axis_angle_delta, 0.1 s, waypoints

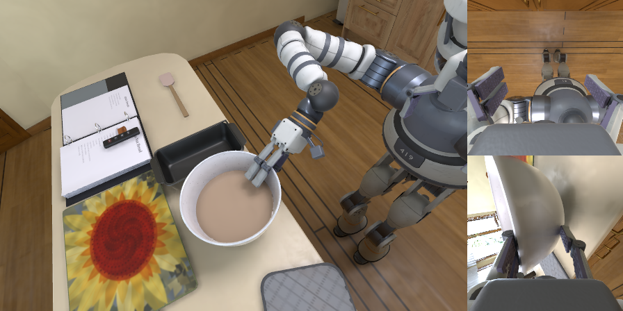R 520 -74 115, 80 18 -58, -56 -12 -82, 50. L 266 96 271, 0 0 -100, 0 -100 0, 120. Camera 660 226 656, -16 -58 -80, -89 43 -13

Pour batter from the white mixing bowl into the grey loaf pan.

right position: -1.8 -2.7 2.5; rotation: 0.14 -0.99 -0.01 3.1; gripper: 4.4
left position: -0.1 0.0 0.0
